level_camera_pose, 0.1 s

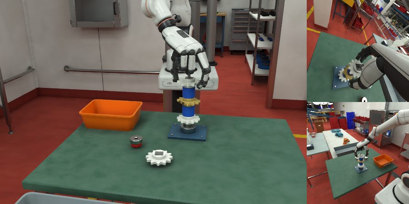R 120 304 1041, 0 100 0, 74 0 -67, 92, tips 22 9 177, 34 123 178, 9 123 178, -14 57 94, -30 56 85. Base. Camera 517, -1 35 94, 100 2 0
R530576510500600500574500433092t500500500i500500500m500500500r500500500l500500500 B500500500

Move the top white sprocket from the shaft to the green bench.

R530576510500600500574500433083t500506500i500495500m500495500r500500499
